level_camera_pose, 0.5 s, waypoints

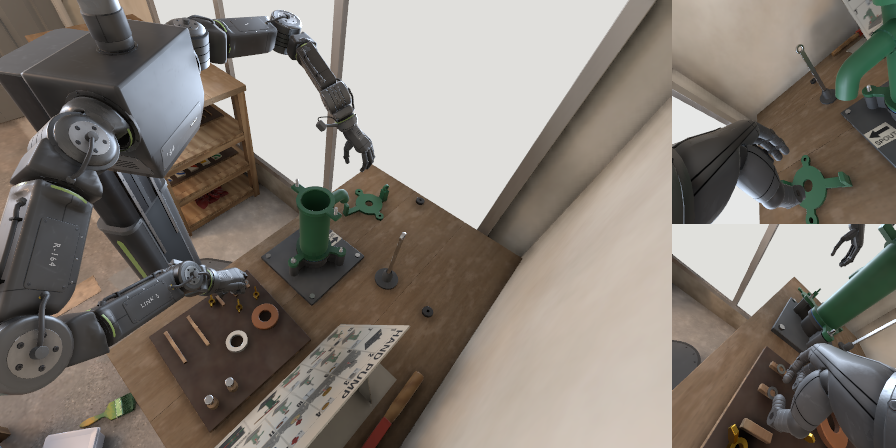R -219 805 418, 0 100 0, 77 0 64, 9, tips 15 24 91, 14 55 92, 6 37 62, -8 34 55, -18 33 50. L 107 637 767, 0 100 0, -83 0 55, 41, tips 13 -12 104, 18 -66 105, 4 -66 105, -11 -67 102, -23 -69 92. Base. Camera 839, 6 77 64, 100 -7 0
R445701354500600500577500564009t500500500i500500500m500500500r500500500l500500500 L527659442500600500417500555041t500500500i500500500m500500500r500500500l500500500 B500500500

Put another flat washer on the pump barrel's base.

R445702355500600500577500564009t500501500 L527659442499600500416499555042t500501500l500499500
